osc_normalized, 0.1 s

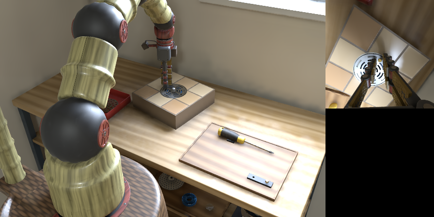R 743 283 97, 1 0 -100, 89 45 1, 17. Base. Camera -290 -450 849, 66 48 -57, 57 -82 -3

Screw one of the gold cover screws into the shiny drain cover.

[0.003, 0.003, 0.003, 0.008, -0.002, 0.337, 0.75, 0.000, 0.000, 0.000]
